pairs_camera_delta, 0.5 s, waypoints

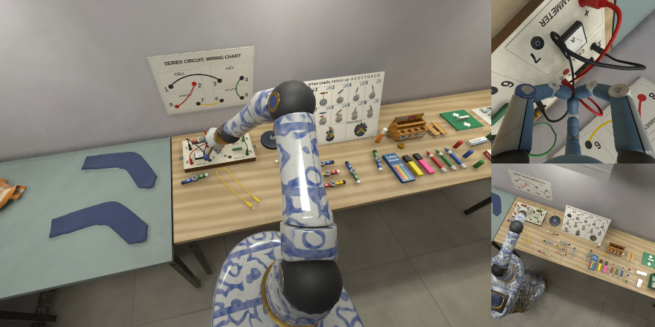R -158 -96 980, -42 3 90, -46 -87 -19, 5, tips 0 -11 131, 9 5 132, -9 5 132. Base. Head -14 53. Camera 813, 0 -60 -80

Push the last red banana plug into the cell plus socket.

position x=+0 y=+4 z=+6 grip=-5 thumb thumb_x=+0 thumb_y=+1 thumb_z=+0 index index_x=-3 index_y=-1 index_z=-2 middle middle_x=+2 middle_y=+0 middle_z=-2 | base forward=+0 left=+0 turn_left=+0.0 | head pan=-0.1 tilt=-0.2
